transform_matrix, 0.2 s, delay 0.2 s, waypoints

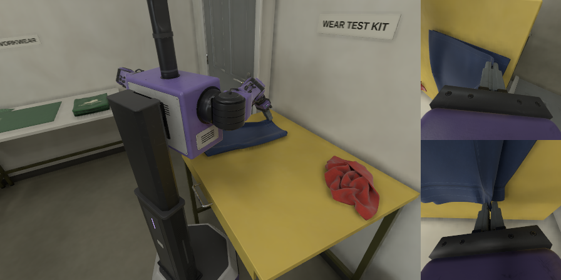R 685 -48 881, 34 -31 -89, 37 91 -18, 9. L 328 240 876, -19 -44 -88, 34 81 -48, 3. Base. Camera -402 -643 1502, 59 61 -53, 68 -73 -8
right matrix: -0.862 0.373 0.344 0.685 0.269 0.911 -0.312 -0.048 -0.430 -0.176 -0.885 0.881; gripper: 0.009
left matrix: -0.921 0.338 -0.193 0.328 0.389 0.808 -0.443 0.240 0.006 -0.483 -0.875 0.876; gripper: 0.003
base: 0.000 0.000 0.000

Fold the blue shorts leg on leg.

right matrix: -0.856 0.374 0.357 0.686 0.250 0.904 -0.348 -0.045 -0.452 -0.209 -0.867 0.879; gripper: 0.006
left matrix: -0.921 0.319 -0.226 0.331 0.391 0.754 -0.527 0.245 0.003 -0.574 -0.819 0.872; gripper: 0.001
base: 0.000 0.000 0.001
